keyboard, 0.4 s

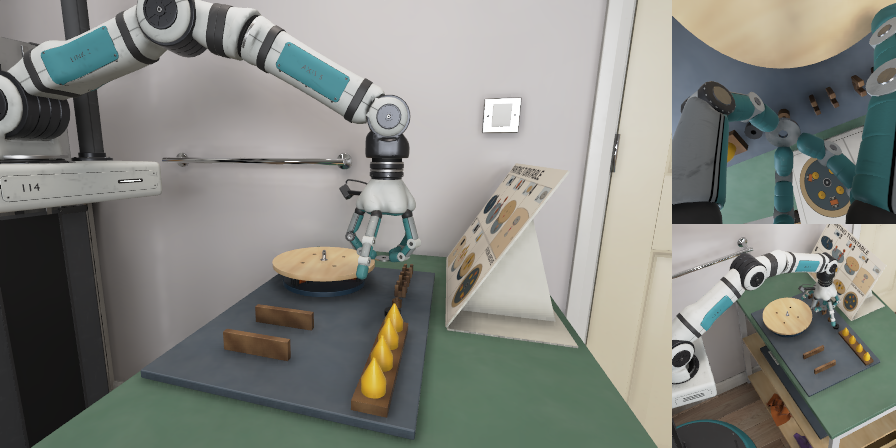R 90 192 645, 0 100 0, 99 0 -15, 26, tips 0 -21 133, 100 -32 139, 12 16 133, -13 17 132, -102 -33 138. Base. Camera 288, 0 19 98, 100 0 0

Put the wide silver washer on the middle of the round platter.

> a69 r9 w65 q25 x15 thumb 0 1 -1 index -3 1 2 middle -1 -1 -1 little 5 1 4
